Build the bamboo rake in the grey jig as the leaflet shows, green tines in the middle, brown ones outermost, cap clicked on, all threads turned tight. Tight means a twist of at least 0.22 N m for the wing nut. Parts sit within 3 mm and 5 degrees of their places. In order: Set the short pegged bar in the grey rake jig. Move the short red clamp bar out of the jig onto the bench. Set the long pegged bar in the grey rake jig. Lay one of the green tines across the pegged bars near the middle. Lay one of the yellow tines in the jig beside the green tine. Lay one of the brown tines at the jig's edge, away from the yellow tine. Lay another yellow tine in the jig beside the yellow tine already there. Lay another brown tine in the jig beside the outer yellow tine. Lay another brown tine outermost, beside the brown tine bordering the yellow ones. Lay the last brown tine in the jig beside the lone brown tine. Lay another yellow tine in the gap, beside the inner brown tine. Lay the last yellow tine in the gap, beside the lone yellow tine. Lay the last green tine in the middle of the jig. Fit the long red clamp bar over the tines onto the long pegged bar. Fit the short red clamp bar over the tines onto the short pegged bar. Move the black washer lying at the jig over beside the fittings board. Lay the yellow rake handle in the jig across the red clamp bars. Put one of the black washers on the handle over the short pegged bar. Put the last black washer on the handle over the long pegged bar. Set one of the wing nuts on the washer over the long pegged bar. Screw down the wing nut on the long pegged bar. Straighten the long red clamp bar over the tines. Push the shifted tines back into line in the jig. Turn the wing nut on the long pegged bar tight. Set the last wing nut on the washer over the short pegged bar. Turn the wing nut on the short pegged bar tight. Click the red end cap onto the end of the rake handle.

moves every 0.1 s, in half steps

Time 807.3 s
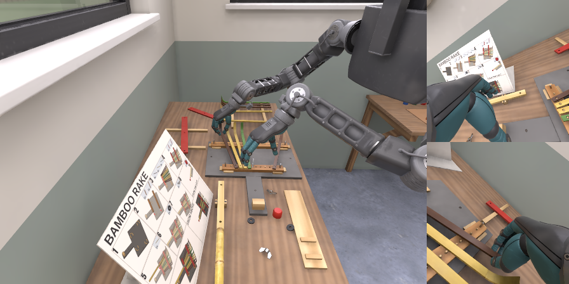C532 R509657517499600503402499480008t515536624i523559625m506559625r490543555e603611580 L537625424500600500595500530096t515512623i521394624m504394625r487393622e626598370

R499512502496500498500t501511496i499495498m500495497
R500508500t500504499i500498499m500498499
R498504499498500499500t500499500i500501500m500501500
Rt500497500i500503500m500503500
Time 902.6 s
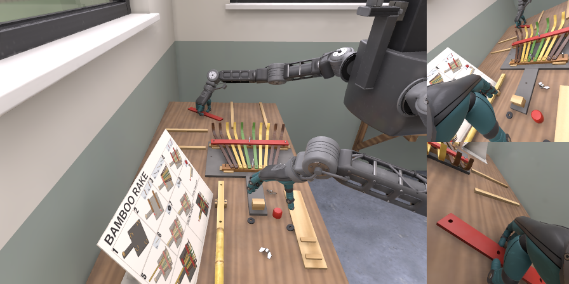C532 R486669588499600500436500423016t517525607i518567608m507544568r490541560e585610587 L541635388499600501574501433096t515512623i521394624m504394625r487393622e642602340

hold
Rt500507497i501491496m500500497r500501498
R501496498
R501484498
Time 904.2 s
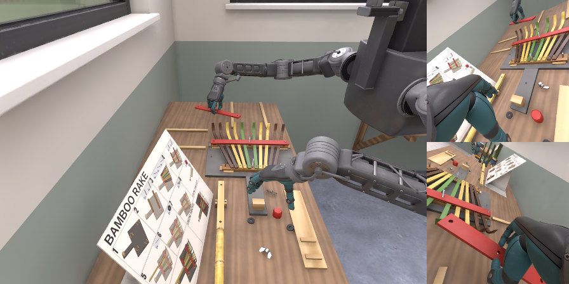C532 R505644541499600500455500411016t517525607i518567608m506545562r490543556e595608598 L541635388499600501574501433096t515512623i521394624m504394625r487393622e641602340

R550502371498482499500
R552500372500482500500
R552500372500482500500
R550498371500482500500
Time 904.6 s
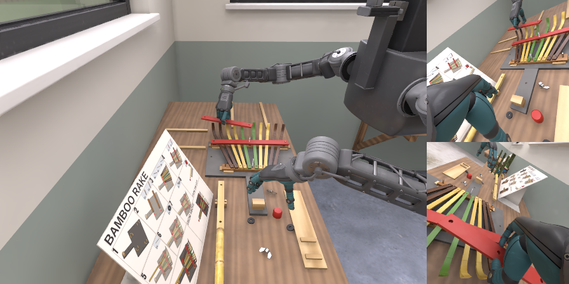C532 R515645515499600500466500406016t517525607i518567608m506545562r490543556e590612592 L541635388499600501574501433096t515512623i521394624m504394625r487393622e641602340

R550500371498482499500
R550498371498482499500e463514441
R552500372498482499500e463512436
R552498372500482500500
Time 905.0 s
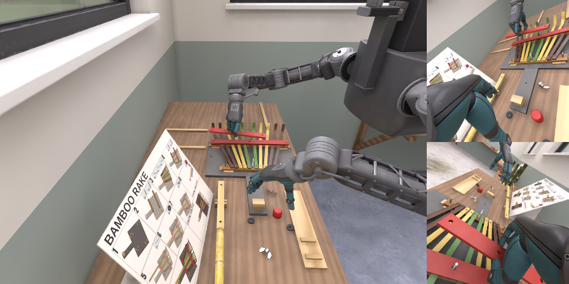C532 R525645488500600500479500402016t517525607i518567608m506545562r490543556e583616580 L541635388499600501574501433096t515512623i521394624m504394625r487393622e641602340

R551502373500482500500
R548502374500482500500
R543508389498484499500
R536516413500488500500
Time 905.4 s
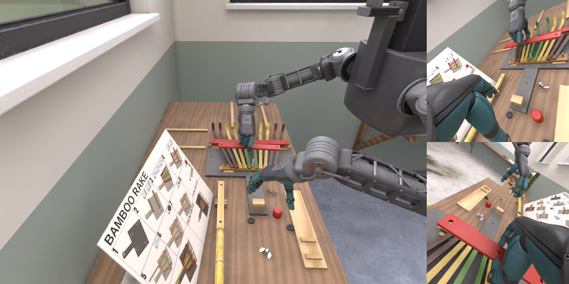C532 R535645462500600500491500400016t517525607i518567608m506545562r490543556e576618563 L541635387499600501574501433096t515512623i521394624m504394625r487393622e641602340

R524524445500492500500
R510526476
R502522496
R499512502
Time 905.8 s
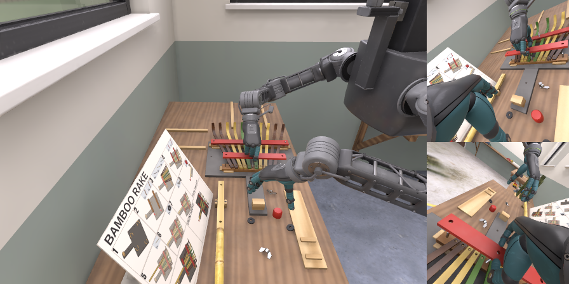C532 R538650455500600500495500400016t517525607i518567608m506545562r490543556e576621557 L541635388499600501574501433096t515512623i521394624m504394625r487393622e641602340

hold
hold
hold
R497502501
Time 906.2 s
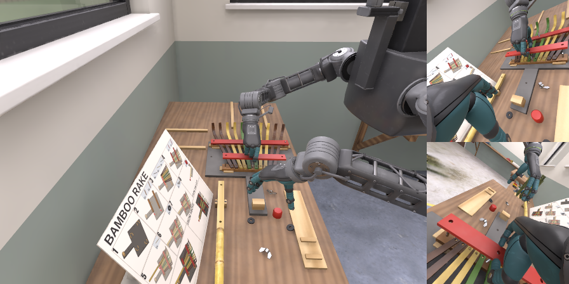C532 R538651455500600500495500400016t517525607i518567608m506545562r490543556e576621557 L541635388499600501574501433096t515512623i521394624m504394625r487393622e642602340

R496506498
R498510499
R501510498
R500510500
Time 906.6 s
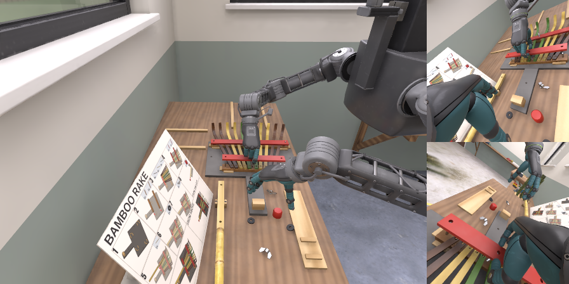C532 R537653455500600500495500400016t517525607i518567608m506545562r490543556e576621557 L541635388499600501574501433096t515512623i521394624m504394625r487393622e642602340

R500510500
hold
hold
R500500500500502500500
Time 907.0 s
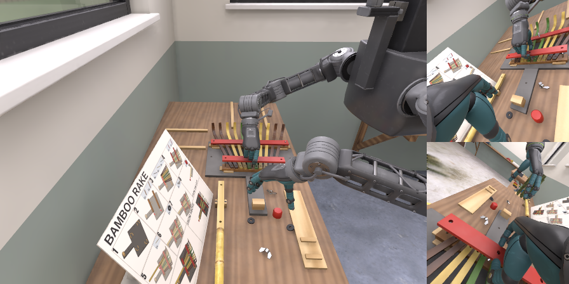C532 R537654455500600500495500400016t517525607i518567608m506545562r490543556e576622557 L541635388499600501574501433096t515512623i521394624m504394625r487393622e642602340

hold
R500500500
R500500500
R500506500
R500514500502500501500
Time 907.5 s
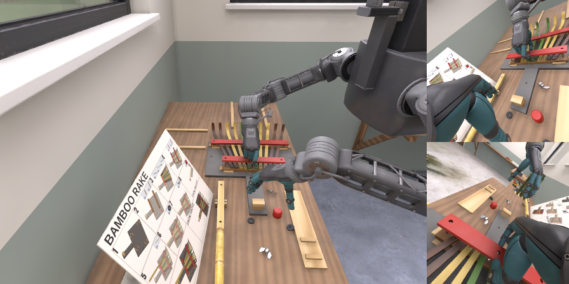C532 R537655455500600500494500400016t517525607i518567608m506545562r490543556e577622557 L541635388499600501574501433096t515512623i521394624m504394625r487393622e642602340

R500520500
R500520500
R500516500
R500512500
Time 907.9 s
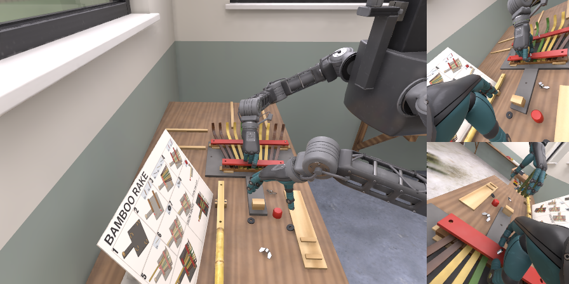C532 R537658455500600501494501400016t517525607i518567608m506545562r490543556e577623557 L541635388499600501574501433096t515512623i521394624m504394625r487393622e642602340

hold
hold
R500500500
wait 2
R500504500
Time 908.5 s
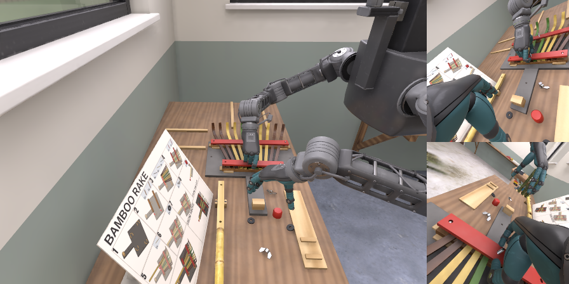C532 R537659455500600501494501400016t517525607i518567608m506545562r490543556e577624557 L541635388499600501574501433096t515512623i521394624m504394625r487393622e642602340

R500508500
R500510500
R500508500t500506498i501493498
Rt500502499i500498499
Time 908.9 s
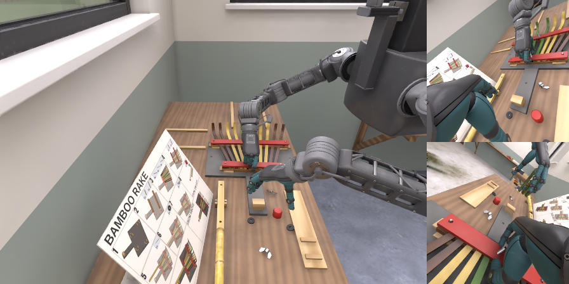C532 R537661455500600501494501400016t517525607i518567608m506545562r490543556e578624557 L541635388499600501574501433096t515512623i521394624m504394625r487393622e642602340

R500502500t500499500i500501500
Rt500496501i500503500
Rt500494501i500505500
Rt499494499i499506499m500499505r500498504
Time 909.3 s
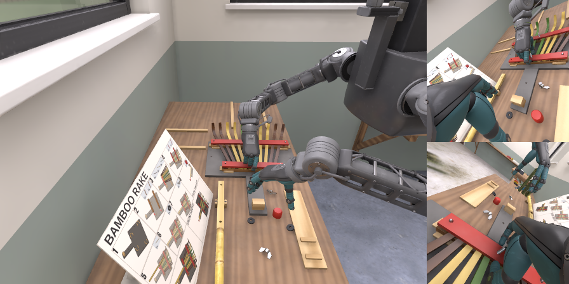C532 R537661455500600501494501400023t517520608i517572608m506545562r490543556e578625557 L541635388499600501574501433096t515512623i521394624m504394625r487393622e642602340

Rt499498499m500498507r500497506
Rt499501499i499501500m500499509r500498507
Rm500500506r500500505
Rm500500504r500500504
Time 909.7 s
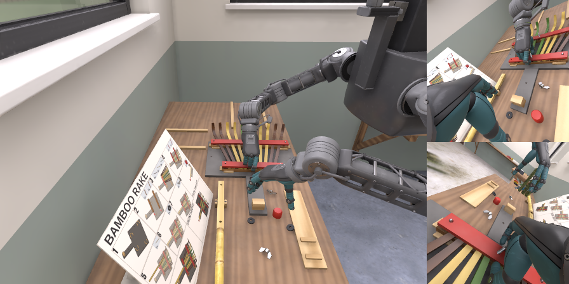C532 R537661455500600501494501400024t516520607i516574608m506543572r490540564e578625557 L541635388499600501574501433096t515512623i521394624m504394625r487393622e642602340

Rm500500502
hold
R500498500
R500492500m500500501
R500484500
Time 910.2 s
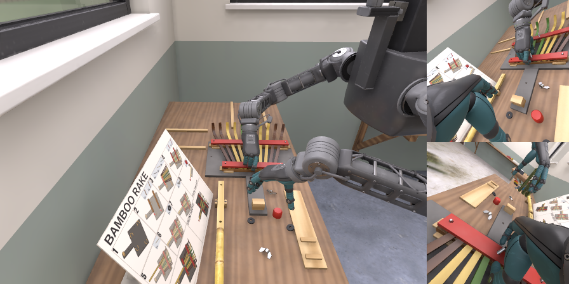C532 R537660455500600501494501400023t516520606i516574608m506543574r490540566e578624557 L541635388499600501574501433096t515512623i521394624m504394625r487393622e642602340

R500480500
R500482500
R500490500
hold
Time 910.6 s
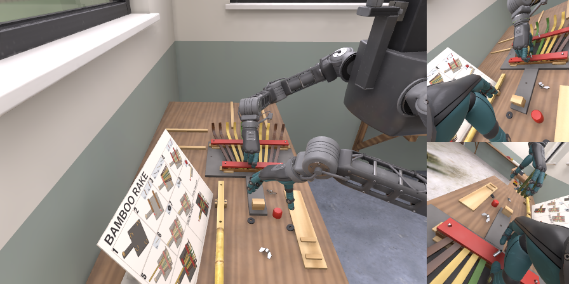C532 R537657455500600501494501400023t516520606i516574608m506543574r490540566e577623557 L541635388499600501574501433096t515512623i521394624m504394625r487393622e642602340

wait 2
Li499500500m500507500r500502500
Li497500500m500533494r500520501
R500500500 Li495500500m501555473r501551487
Lm502549457r502561457
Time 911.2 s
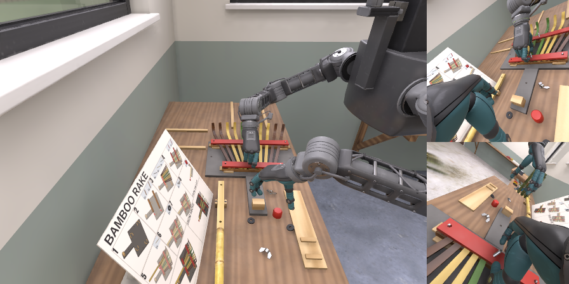C532 R537657455500600501494501400023t516520606i516574608m506543574r490540566e577623557 L541635388499600501574501433085t515512623i518395624m504431616r488420621e642602340

Li497500500m502526462r502540448
Lm501507480
Lm500502493r501501488
Lm500500495r500500495
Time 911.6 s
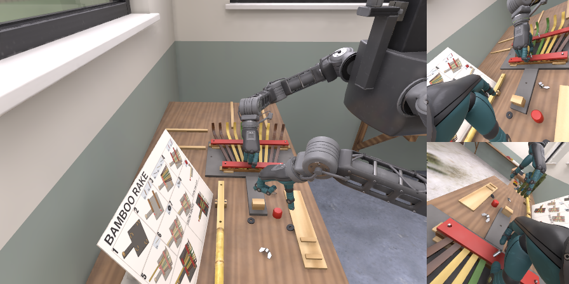C532 R537657455500600501494501400023t516520606i516574608m506543574r490540566e577623557 L541635388499600501574501433072t515512623i515395624m506456578r490460570e642602340

R500498500 Lt500495501i500509501
R500488500 L497506501500494500500t500488501i500516500
R496474503t500499500i500501500e492484503 L492516503500488500500t500486501i500515496m500500499
R481458511498498499500e487476504 L486532506500478500500t500489498i500514487
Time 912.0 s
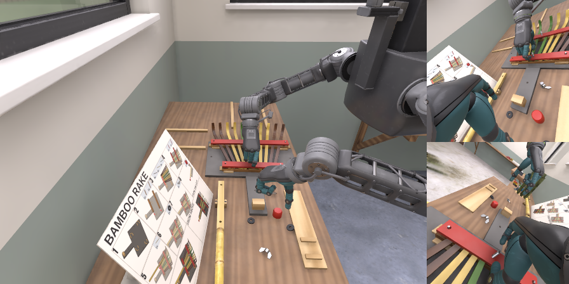C532 R537655455500600501494501400024t516520606i516574608m506543574r490540566e576622557 L541636388499600501577501436053t515501624i515411623m506456575r490460567e642602341

R460446522498496499500 L479544510500468500500t500490492i501512484
R438430534500494500500 L474554511500458500500t500487483i501510488
R423416541500492500500 L470560511500454500500i501508495
R415408544500492500500 L468564510500452500500t501489490i501503499
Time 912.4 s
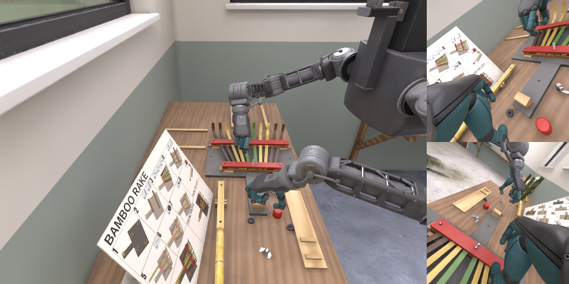C532 R526641461500600500498500400025t516519606i516575608m506543574r490540566e572614557 L536647390500600501591500459030t516485610i516426608m506456574r490460567e640606342

R414410546500492500500 L470566511500452500500t499499500i500503499r500500499
R423418541500492500500 L472562511500456500500t501491498i502510497m500500497r500500497
R437432535500494500500 L478558509498462499500t500497499i500501500m500501500r501500500
R457452523499496502500 L484544505498472499500t501491496i501506498m500500499r500500499
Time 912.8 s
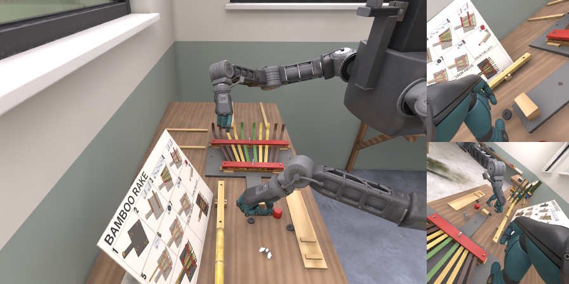C532 R510624470501600500503500400025t516519606i516575608m506543574r490540566e567603553 L530660392501600501599499489018t516477607i518433606m506457573r490460565e635614347

R472472515499498502500 L492530503500484500500t501500500i499496502m500500501r500500501
R487488507 L497516501
L500506500500498500500t500503501m500500501
hold
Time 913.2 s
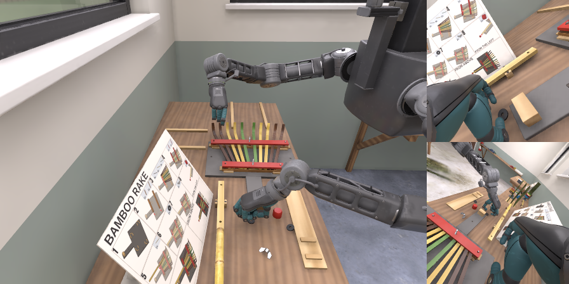C532 R507620472500600499504499400025t516519606i516575608m506543574r490540566e566600551 L529664392501600501600499496019t517477606i517429608m506457574r490460566e634616348

hold
L500510500
L500520500
L502528501
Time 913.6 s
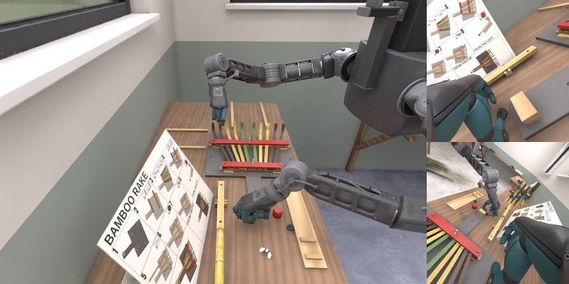C532 R507620472500600499504499400025t516519606i516575608m506543574r490540566e566600551 L529666392501600501600499496020t517477606i517429608m506457574r490460566e634617349

L502524501499500502500
L500516500
hold
hold
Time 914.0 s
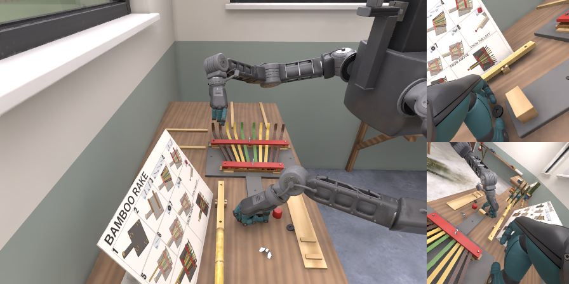C532 R507620472500600499504499400025t516519606i516575608m506543574r490540566e566600551 L529669392500600500600500496020t517477606i517429608m506457574r490460566e635618349

Lt501495500i501505500
hold
Li500505500
Lt500498500i500505500
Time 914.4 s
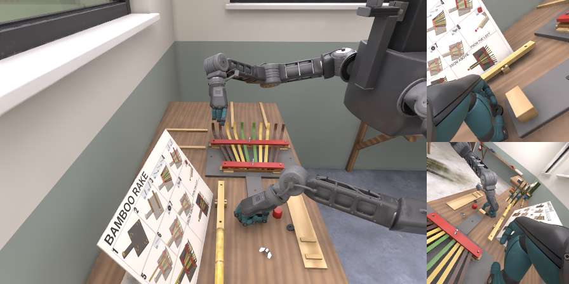C532 R507620472500600499504499400025t516519606i516575608m506543574r490540566e566600551 L529669392500600500600500496012t518473606i517435607m506457574r490460566e635618349

hold
Lt500498500i501505500
Lt500497500i501505500
Lt500501500i500501500
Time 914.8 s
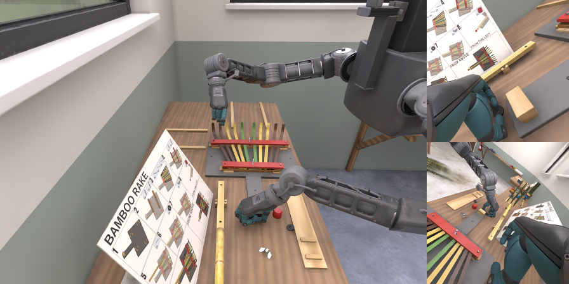C532 R507620472500600499504499400025t516519606i516575608m506543574r490540566e566600551 L528669392500600500600500496009t518472607i518438608m506457574r490460566e635618349

Lt500498499i500502499m500500499r500500499
Lt500497498i500503498m500500497r500500497
hold
Lt500496498i501505498m500500497r500500497
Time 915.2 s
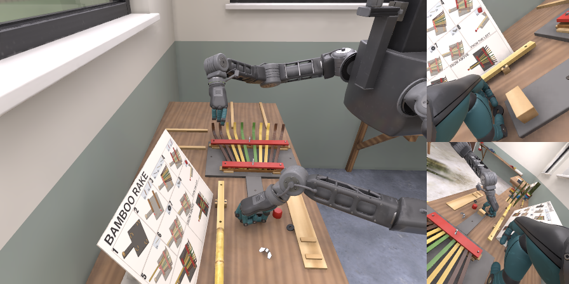C532 R507620472500600499504499400025t516519606i516575608m506543574r490540566e566600551 L529669392500600500600500496009t518471607i518438608m506457571r490460563e635618349

Lm500500497r500500497
Lm500500497
Lm500500497r500499497
L500500500
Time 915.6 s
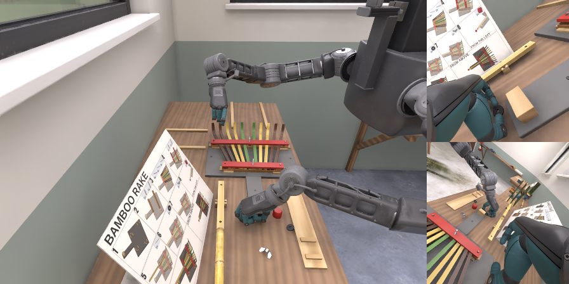C532 R507620472500600499504499400025t516519606i516575608m506543574r490540566e566600551 L529669392500600500600500496009t518470607i518438608m506457567r490459559e635618349

L500490500m500500497r500499498
L501476498
L504464488
L509460469m500499499r500499499
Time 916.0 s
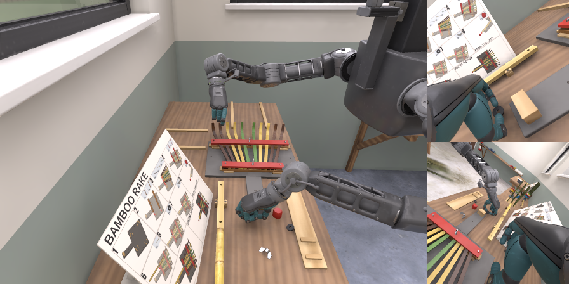C532 R507620472500600499504499400025t516519606i516575608m506543574r490540566e566600551 L529664391500600500600500496008t518470607i518437608m506456565r490459558e635617348

L523472433
L537484400
L547496378e573434459
L547500372
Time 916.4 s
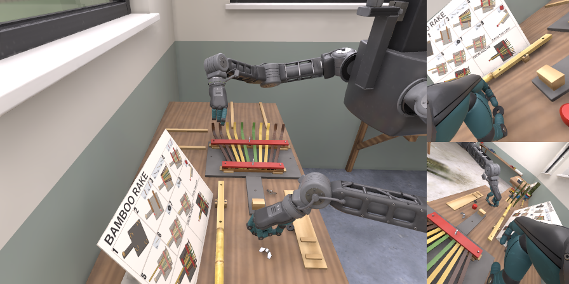C532 R507620472500600499504499400025t516519606i516575608m506543574r490540566e566600551 L537661370500600500600500496009t518470607i518437608m506456564r490458557e645607341

L547504372
L544508379
L537522402
L525534430
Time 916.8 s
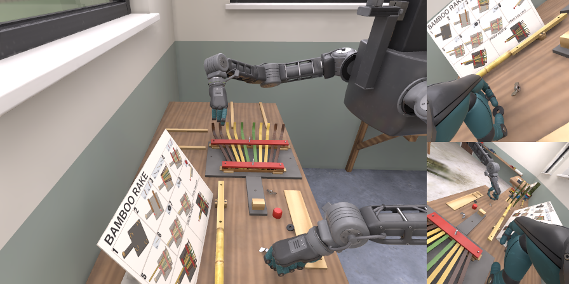C532 R507620472500600499504499400025t516519606i516575608m506543574r490540566e566600551 L544664347500600500600500496009t518470607i518437608m506456564r490458557e656596337

L513536466499500502500
L505530489t500498499i501504498
L500518500500500500500t500499500i500502500
Lt500501500i500499500
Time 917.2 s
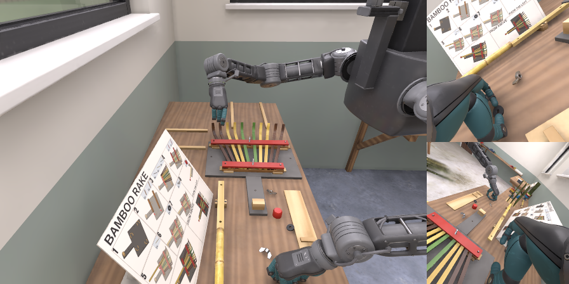C532 R507620472500600499504499400025t516519606i516575608m506543574r490540566e566600551 L545669344499600500600501496009t518470607i518438608m506456564r490458557e657596337

L499502502t500503500i500496500
Lt499506500i499494500
Lt499507500i499492500m500501504r500501504
L500500500i498493500m500501507r500501505
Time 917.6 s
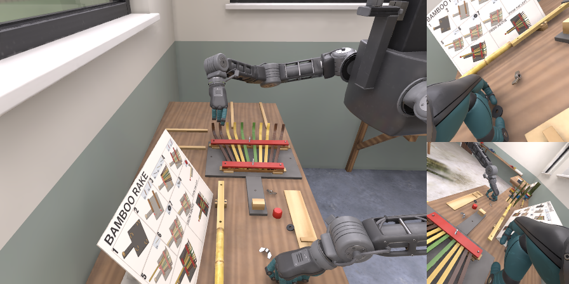C532 R507620472500600499504499400025t516519606i516575608m506543574r490540566e566600551 L545669345499600500600501496019t517477607i517431608m506456567r490459559e657597337

Li499494500m500501507r500501506
Lm500500505r500501505
Lt500499500m500500503
Li500499500
Lm500500501r500500501
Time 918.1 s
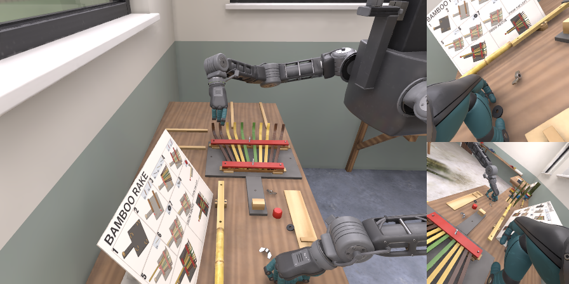C532 R507620472500600499504499400025t516519606i516575608m506543574r490540566e566600551 L545669344499600500600501496021t517477607i517426608m506457574r490460566e657597337

hold
Li500501500
L500494500
L500484500
L500472500i500501500
L500466500i500501500
